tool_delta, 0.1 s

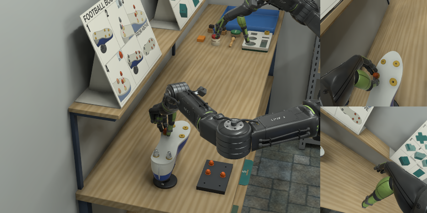R 273 713 1780, 0 100 0, -92 0 39, 96, tips 15 -12 123, 21 106 124, 4 106 125, -13 107 122, -28 104 102. L 18 930 1469, 0 100 -1, 47 -1 -88, 19, tips 14 -29 125, 23 -64 125, 6 -63 126, -10 -43 56, -22 -42 51. Base. Camera 1074, 0 49 87, 100 0 0

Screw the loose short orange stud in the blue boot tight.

R500500500 L501498500501500460501t500500500i500500500m500499500r500501504l500502503 B500500500
